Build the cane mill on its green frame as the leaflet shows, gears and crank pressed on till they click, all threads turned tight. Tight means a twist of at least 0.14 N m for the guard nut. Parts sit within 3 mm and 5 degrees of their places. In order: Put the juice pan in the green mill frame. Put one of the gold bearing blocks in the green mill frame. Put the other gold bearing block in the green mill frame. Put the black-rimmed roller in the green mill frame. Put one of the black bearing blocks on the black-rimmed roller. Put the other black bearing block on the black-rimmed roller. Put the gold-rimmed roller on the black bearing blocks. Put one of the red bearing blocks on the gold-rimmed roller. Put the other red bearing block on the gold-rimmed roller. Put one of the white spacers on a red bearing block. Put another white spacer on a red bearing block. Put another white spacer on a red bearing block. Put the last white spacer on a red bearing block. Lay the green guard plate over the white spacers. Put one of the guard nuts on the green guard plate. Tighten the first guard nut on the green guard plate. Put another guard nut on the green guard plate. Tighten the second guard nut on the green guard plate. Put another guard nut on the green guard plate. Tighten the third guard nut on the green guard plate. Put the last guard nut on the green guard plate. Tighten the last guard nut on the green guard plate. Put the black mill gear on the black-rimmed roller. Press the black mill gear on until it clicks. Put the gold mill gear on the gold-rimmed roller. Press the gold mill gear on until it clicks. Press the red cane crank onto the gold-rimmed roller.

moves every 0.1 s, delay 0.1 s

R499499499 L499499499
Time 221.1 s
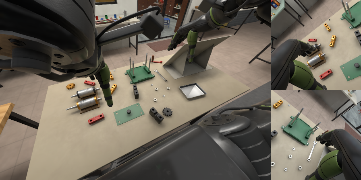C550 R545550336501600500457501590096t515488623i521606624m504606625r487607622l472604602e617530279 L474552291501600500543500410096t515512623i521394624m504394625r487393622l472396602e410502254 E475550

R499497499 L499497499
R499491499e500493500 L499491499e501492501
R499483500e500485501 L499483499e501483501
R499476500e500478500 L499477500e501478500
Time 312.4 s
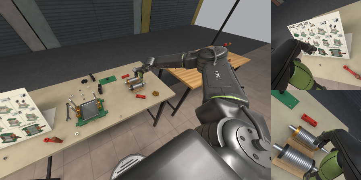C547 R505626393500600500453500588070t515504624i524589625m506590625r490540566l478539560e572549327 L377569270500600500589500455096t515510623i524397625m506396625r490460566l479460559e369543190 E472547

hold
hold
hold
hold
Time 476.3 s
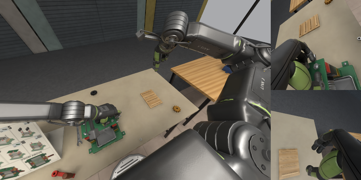C547 R526569351500600500512500599038t515521624i523574625m506573625r490540566l479539559e596542314 L466620299499600500428499430015t517475606i517433607m506456569r490460561l479461555e391532254 E472547

L499498499501455499500t501491498i501508498m500500499r500499500l500499500e503530512
L500499498501447500500t501490497i501510497m500500497r500500497l501499497
L502498498500444500500t501492498i501507497m500500497r500500497
L502498498501443500500t500503502i499495502m500501503r500500502l500501502
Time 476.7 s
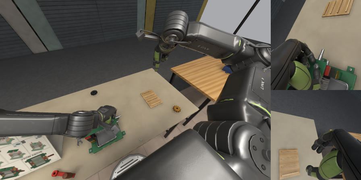C547 R526569351500600500512500599038t515521624i523574625m506573625r490540566l479539559e596542314 L466620298500600499486499401006t517469605i518439605m506456571r490460563l478460557e392545259 E472547

L501499498501443500500t501505501r500500502l500501503
L501499498500442500500t501505502r500500502e547511530
Re500499500 L500499497500442500500m500499502r500500502e545504524
L500499497500442500500t500500501m500499501e538517517
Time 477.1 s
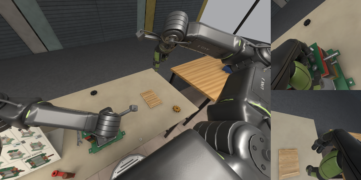C547 R526570351500600500512500599038t515521624i523574625m506573625r490540566l479539559e596542314 L466621298501600500565500424011t518472606i518435607m506457573r490460564l479461559e409553273 E472547

L501500496499443500500t500499499e529516512
L501498496499443500500e526500510
L501499497500442501500e520496507
Re500500500 L501500498500443501500e511503503
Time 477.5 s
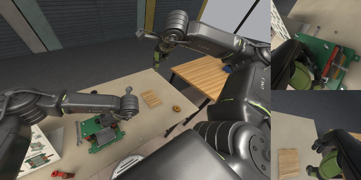C547 R526569351500600500512500599038t515521624i523574625m506573625r490540566l479539559e596542314 L467619297500600500600500501011t518472606i517434607m507456574r490460566l479461559e422556279 E472547

L501500499500443500500
L500499499500444499500
L500499499500443499500
L500499499501443500500
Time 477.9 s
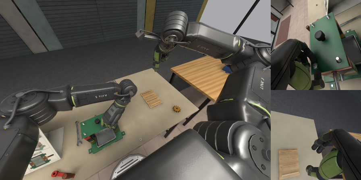C547 R526569351500600500512500599038t515521624i523574625m506573625r490540566l479539559e595542314 L467620297500600500564500577011t518472606i517434607m507456574r490460566l479461559e424560279 E472547

L500499500500444500500e477505491
L500499501500443500500
L499499500500443500500
L499500500500443500500t500499500i500501500
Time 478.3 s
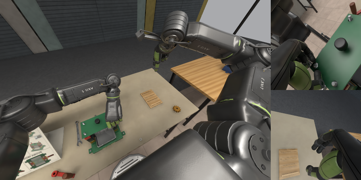C547 R526569351500600500512500599038t515521624i523574625m506573625r490540566l479539559e596542314 L468620297500600500483500599011t518472606i517434607m507456574r490460566l479461559e413563274 E472547

L499499500501443500500t500495500i501505500
L499499500501444500500
L499499499500458499500i501505500
L499500499501480499500i500505500
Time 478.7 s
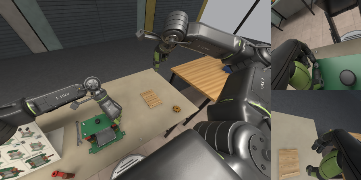C547 R526569351500600500512500599038t515521624i523574625m506573625r490540566l479539559e596542314 L467620298499600499414500551006t518468606i518438608m507456574r490460566l479461559e397564263 E472547

L500500499501494500500t500499500i500505500
L500500499500498500500t500501500i499500500
Lt500499498i501502498m500500499r500500499
L499500498501502500500t500495497i501505497m500500497r500500497l501499498
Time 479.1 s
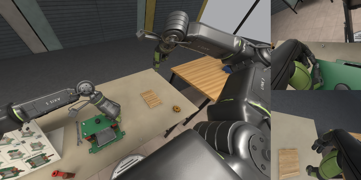C547 R526569351500600500512500599038t515521624i523574625m506573625r490540566l479539559e596542314 L467620299500600499406500534003t518467606i518442608m507456574r490460566l479461559e393564260 E472547

L499499498501517500500t501492496i502508496
L500499497500539500500m500500497r500500497l501500497
L501499497500553500500t501493498i502509496m500500497r500500497l500500498
L500499497500557500500m500500497r500500497l500500498
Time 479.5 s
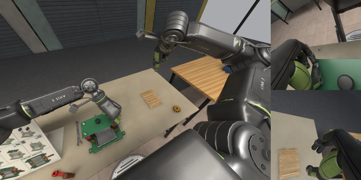C547 R526569351500600500512500599038t515521624i523574625m506573625r490540566l479539559e596542314 L468620298500600500419500559001t518465605i519442607m507456571r490460563l479460557e398565265 E472547

L499499496501558500500i501510495m500500497r500500497l500500498
L498500496501557501500m500500497r500500497l500499498
L497500497500557501500t501493497m500500497l500499498e536489517
L497500498500556500500
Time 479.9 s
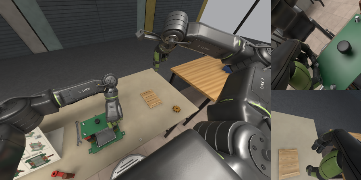C547 R526569351500600500512500599038t515521624i523574625m506573625r490540566l479539559e595542314 L468620297500600500493499600001t518465605i519442608m507456567r490460559l479460554e414563275 E472547

L497500498500556500500m500500497r500499498l500499498
L497500499500556500500
L497500500500557500500
L497500501500557500500m500499499r499499499l500499499e502490501
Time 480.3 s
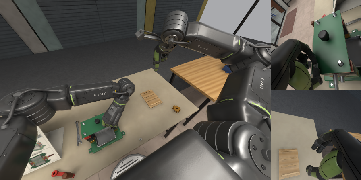C547 R526569351500600500512500599038t515521624i523574625m506573625r490540566l479539559e595542314 L467620296500600500570500571001t517465605i519442608m507456564r490459557l478459552e424558279 E472547

L497500501501557500500e494498499
L498500502501557499500e485503496
Re502502499 L498500503500557499500t503493497r500498499e478508492
L499500503500556499500e472499490
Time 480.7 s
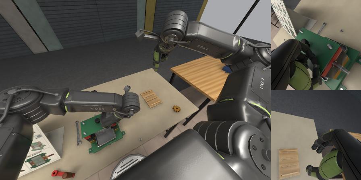C547 R526569351500600500512500599038t515521624i523574625m506573625r490540566l479539559e595542315 L466620297500600500600500492001t516465606i519443608m507455563r490458556l478458551e422555279 E472547

L499500503500557499500
L500500503500557499500
L501500502500558499500
L501500502500557498500
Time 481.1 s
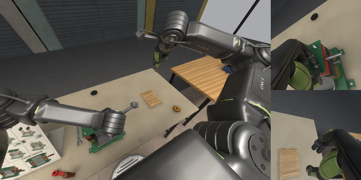C547 R526569352500600500512500599038t515521624i523574625m506573625r490540566l479539559e596542315 L466620298499600500560501420001t517466606i519444608m507455563r490457555l478458551e409551273 E472547

L502500502499557498500
L503500501499558499500
L505501500499555499500
L504501499499548499500e493471484
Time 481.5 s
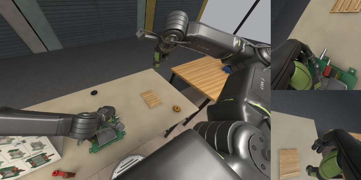C547 R526569352500600500512500599038t515521624i523574625m506573625r490540566l479539559e597542315 L466620299499600500478500402002t520466606i519444607m507455563r490457555l478458551e392543258 E472547

L503501498499542499500t500493497i501506497e511459496
L503501498499527499500t500497499i500502499
L502501498500511499500t500501500i500499500
L501501498500503499500t500503500i500497500
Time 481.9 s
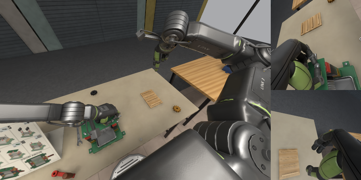C547 R526569351500600500512500599038t515521624i523574625m506573625r490540566l479539559e596542314 L466620299499600500427499431002t520467606i519444607m507455563r490457555l478458551e393528254 E472547

L501501498499501499500t500506501i500495500
Lt498507501i499490500m500501505r500501502l500501501
Lt497507501i498490501m500501506r500502506l501503503
L501500497t497505501i498492501m500500506r500502504l501502506
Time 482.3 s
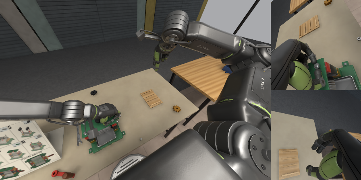C547 R526569351500600500512500599038t515521624i523574625m506573625r490540566l479539559e596542314 L466620300500600500425500434008t520471606i519439607m507456564r490457556l478458551e394527255 E472547

Lt497504501i498495501m500500506r500503504l501501504
Lt499500500i499500500m500500506r500501506l500501505
Lt500495499i501506499m500500502r500500503l500500502
L500500497t501491498i502510497m500500497r500499499l500499499
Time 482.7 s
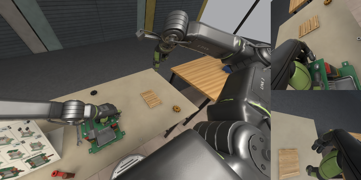C547 R526569351500600500512500599038t515521624i523574625m506573625r490540566l479539559e596542314 L466620299499600500425500434016t517475606i517431608m507456573r490461563l478461557e394527255 E472547

Lt501491497i502510496m500500497l501499497
Lt501494498m500500497r500500497
Li501508497m500500497r500500497l501499498
Li501509497m500500497l500499498
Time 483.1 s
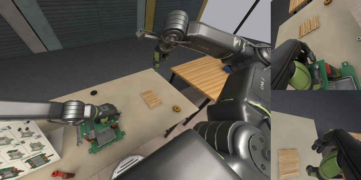C547 R526569351500600500512500599038t515521624i523574625m506573625r490540566l479539559e596542314 L466620299500600500425500434009t517469605i518434607m507456570r490460561l479460555e394527254 E472547

Lt500503502i499500501m500500505r500500503l500501502
Lt500504502l500501503
Lt501504502
Lt501503502r500500502l500500502
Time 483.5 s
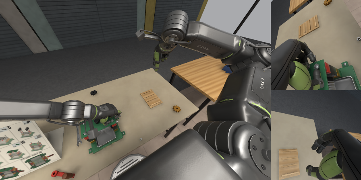C547 R526569351500600500512500599038t515521624i523574625m506573625r490540566l479539559e596542314 L466620299500600500425500434010t517470606i517434608m507456573r490460562l479460556e394527254 E472547

L500500497500493499500t501503501i500501499r500500502
L500500496499478500500r500500502l500500502
L499499496500464500500r500500502
L498498497501454500500t500501501i500503499e499534511
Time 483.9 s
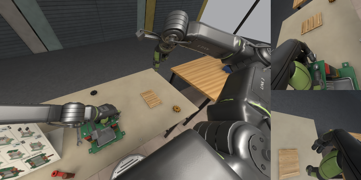C547 R526569351500600500512500599038t515521624i523574625m506573625r490540566l479539559e596542314 L466620298499600499435499424013t517473606i517433608m507456574r490460565l478460558e390533254 E472547

L498498498501447499500l501501501
L496499498501444500500t500499500i501507498
L494499498500442500500t500498499e538517534
L491499497500441500500i500508497
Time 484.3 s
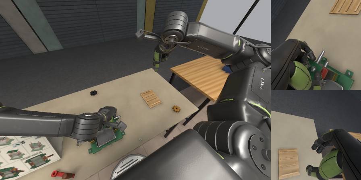C547 R526569351500600500512500599038t515521624i523574625m506573625r490540566l479539559e595542314 L467620298501600500502500400015t518474607i518430609m507456574r490460566l479461560e395546262 E472547

L489500495500441501500i498507497
L490499493500441501500i499505497e541508523
L500498496501443500500i499499500e540521519
L504498498500443501500i500497501e532519514
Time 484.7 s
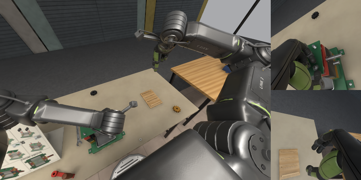C547 R525569351500600500512500599038t515521624i523574625m506573625r490540566l479539559e595542314 L465620297501600500577499437009t518472606i518438606m507456574r490460566l479461560e413552274 E472547

L505500498499443500500e528503511
L503499499500445500500i500498501e520495507
L501499498500445500500e512500504
L500499498500445500500
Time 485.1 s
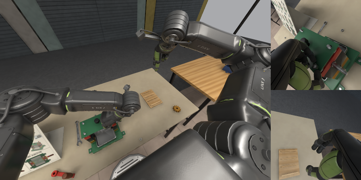C547 R526569351500600500512500599038t515521624i523574625m506573625r490540566l479539559e595542314 L467620297500600500599500517011t518472606i518435607m507456574r490460566l479461560e423556279 E472547

L500499498500444500500
L500499499500444500500
L500499500501445500500t500499500i500501500
L500499500501445500500t500495500i500505500
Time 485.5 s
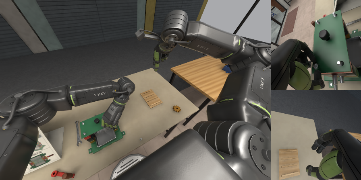C547 R526569351500600500512500599038t515521624i523574625m506573625r490540566l479539559e596542314 L467619297500600500553500585011t518472606i518435608m507456574r490460566l479461560e423560278 E472547

L500499499500445500500e473498489
L500499499500459500500i500505500
L499500499500480500500t500498500i501505500
L500501499500494499500i501505500
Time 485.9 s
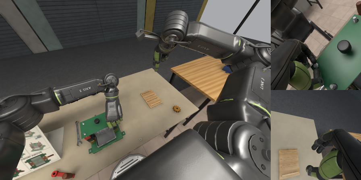C547 R526569351500600500512500599038t515521624i523574625m506573625r490540566l479539559e596542314 L468620297499600500480500598004t518467606i518439608m507456574r490460566l479461560e413561274 E472547

L500499499500498500500i500499500
L499500500501500500500t500499499i500503498r500500499l500500499
L499500499501502500500t501495497i501506496m500500497r500500497l500500497
L499499498500517500500t501493496i502509495
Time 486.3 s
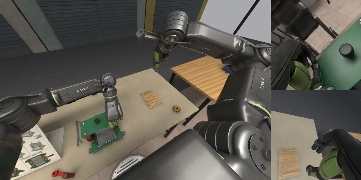C547 R526569351500600500512500599038t515521624i523574625m506573625r490540566l479539559e596542314 L467620297499600500474500597003t518466606i518441608m507456574r490460566l479461560e412562274 E472547

L499499498500539500500m500500497r500500497l501500497
L499499498500552500500t501492497i502510496m500500497r500500497l501499497
L499499498500556500500m500500497r500500497
L498499498501556500500m500500497r500500497l500500498
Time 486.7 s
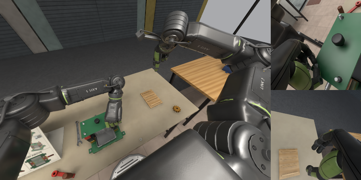C547 R526569351500600500512500599038t515521624i523574625m506573625r490540566l479539559e596542314 L468620297500600500523500597001t518465605i519441608m507456570r490460562l479461556e420560277 E472547

L497500499501557500500m500500497r500500497l500500498
L497500500500556500500e507492503
L497500500500556501500m500500497r500499498l500499498e500496501
L498500501500556500500e492500498
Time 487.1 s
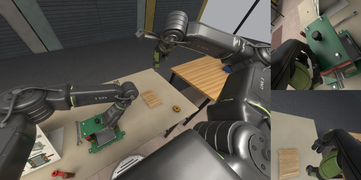C547 R526569351500600500512500599038t515521624i523574625m506573625r490540566l479539559e595542315 L467620297500600500588500548001t518465606i520442608m507456566r491460559l479460553e425555280 E472547

Re501500499 L498500501500556500500e484503495
Re501500499 L498500501501557500500m500499498r499499499l500499499e477507492
L499500502501556500500e471497489
L499501502500556499500
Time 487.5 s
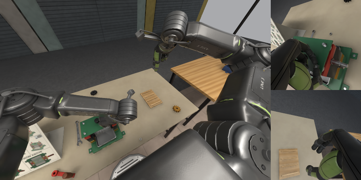C547 R526569351500600500512500599038t515521624i523574625m506573625r490540566l479539559e595542315 L466620297500600500594500466001t517466606i520443608m507456564r490459557l479459552e418556277 E472547

L500501501500556500500r500499499
L500501501500556500500
L500501501500557499500
L500501500500556499500
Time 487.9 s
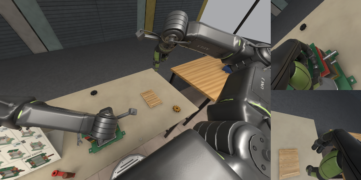C547 R526569352500600500512500599038t515521624i523574625m506573625r490540566l479539559e596542315 L466620298500600500537500407002t517466606i520443608m507455563r490458556l478459551e403548269 E472547

L501501500500556500500r500499499
L501500500500542500500t501496498i500504498r500499500
L500500499500521499500t499500500i500500501r500501500
Lt499502500i500497500r500501500
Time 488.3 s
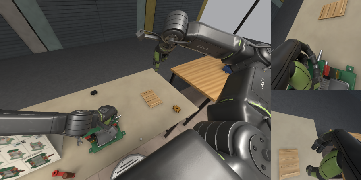C547 R526569352500600500512500599038t515521624i523574625m506573625r490540566l479539559e596542314 L466620299499600500462500407002t518467607i520443608m507455563r490457556l478459551e390541256 E472547

Lt499505500i500495500
Lt499507500i499491500m500501503r500501502l500501501
Lt500506500i499491500m500501506r500501503l500501503
Lt500504500i498493500r500501507l500501503
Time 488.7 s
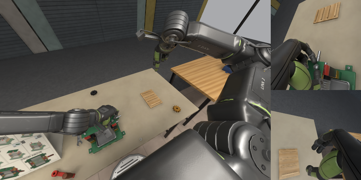C547 R526569351500600500512500599038t515521624i523574625m506573625r490540566l479539559e596542314 L466620299500600500458500409009t517471606i520438607m507455563r490459557l478459551e389540254 E472547

L499499498500485500500t500503500i498495500m500500506l501501506
L499498497500462500500t500501500i498499500m499500506r500500506l501501506
L500498497500448500500t501491497i501509497m500500503r500500502l501500503e530516532
L500498498500443500500t501480493i503518492m500500499r500499498l500500499
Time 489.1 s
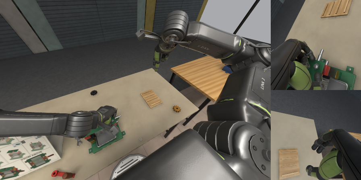C547 R526569351500600500512500599038t515521624i523574625m506573625r490540566l479539559e596542314 L466620298500600499483499401017t517476606i517431607m506456571r490460564l479461558e391544258 E472547

L500498499500443501500t503474488i505523487m500500497r500500497
L500499499501442501500t500504501i499493504m500500502r500500502l500500501
L500499500501443501500t502506502i498491505r500500502e546506525
L501499501500443501500t503508503i498487506m500500503r500500502e537520518
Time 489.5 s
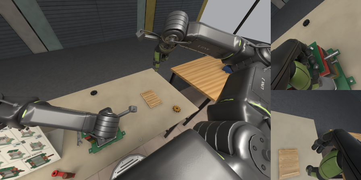C547 R526569351500600500512500599038t515521624i523574625m506573625r490540566l479539559e596542314 L466620297501600500563499423002t515467604i519443603m506456571r490460563l479461557e408552272 E472547

L501499499499443501500t501504502i499494502r500500501l500500501e530519513
L500500497499443500500t500500501i500501500e526502510
L500499498500459501500t499497499i500504499
L500499498500482500500t500488495i502513495m500500498r500500498l500500498e508498503
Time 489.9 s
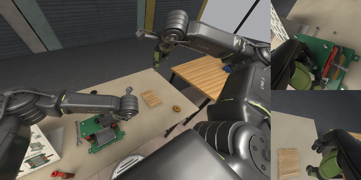C547 R526569351500600500512500599038t515521624i523574625m506573625r490540566l479539559e595542314 L466619297500600500600500499013t518473607i517433608m506456574r490460566l479461559e422555278 E472547

Lt502478489i504520488m500500497r500500497
Lt500501501i500499501m500500501r500500501l500500501
L499500499t500503501i499495503
L499501499t500506502i498496503
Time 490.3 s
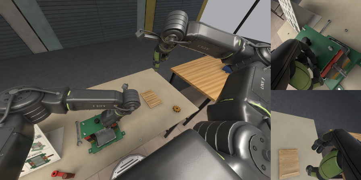C547 R526569351500600500512500599038t515521624i523574625m506573625r490540566l479539559e595542314 L467620297500600500599500515002t518466605i520441605m506456572r490460564l478461558e424555279 E472547

L499501499t501493497i501509496m500500499r500500499l501500499
Lt502481491i504519489m500500497r500500497l501500497
Lt503475485i505523484m500500497
Lt503477486i505521486m500500497r500500497l500500497
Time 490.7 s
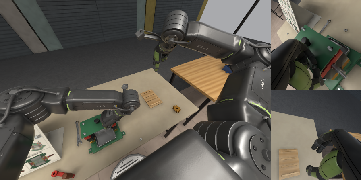C547 R526569351500600500512500599038t515521624i523574625m506573625r490540566l479539559e596542314 L466620297500600500599500514002t518467605i519442606m507456573r490460565l479461558e423556279 E472547

Lt503476485i505522485m500500497r500500497
Lm500500497l500500498
Li505523483m500500497r500500497l501499498
Lm500500497l501499498
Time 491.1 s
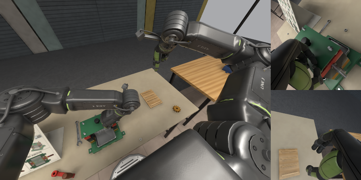C547 R526569351500600500512500599038t515521624i523574625m506573625r490540566l479539559e595542314 L466620297500600500599500514001t518465606i519442607m507456569r491460561l479461555e423555279 E472547

Lt502477483m500500497r499500497l500499498
L499501499500506500500
L499501499500515500500m500499497r500499498l500500498e498500500
L499501499500524500500e493504498
